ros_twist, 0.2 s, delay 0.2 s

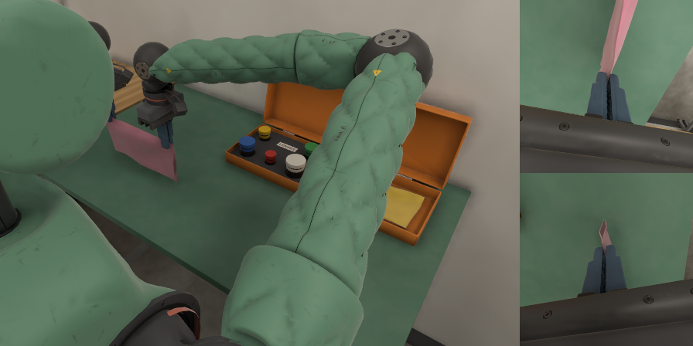R 537 325 139, 0 1 -100, -100 -1 0, 2. L 535 536 141, 0 0 -100, -100 -1 0, 2. Camera -16 -333 714, 64 44 -63, 57 -82 1

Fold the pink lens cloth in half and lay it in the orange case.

right_twist: {linear: {x: 0.018, y: -0.181, z: -0.001}, angular: {x: 0.00, y: 0.00, z: 0.00}}
right_gripper: {position: 0.002}
left_twist: {linear: {x: 0.020, y: -0.181, z: 0.000}, angular: {x: 0.00, y: 0.00, z: 0.00}}
left_gripper: {position: 0.001}
